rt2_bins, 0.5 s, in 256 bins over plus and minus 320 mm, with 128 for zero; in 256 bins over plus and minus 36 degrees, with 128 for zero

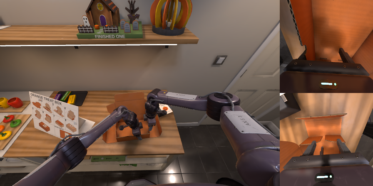R 488 -120 82, 0 3 -100, -100 -2 0, 72. L 464 -48 18, -2 -26 -97, 100 3 -3, 89. Base. Head -7 46. Camera 128 -10 785, 69 -8 -72, -12 -99 0

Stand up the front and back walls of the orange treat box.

0 126 128 128 128 128 127 102 128 128 128 128 128 128 53 128 128 128 128 128
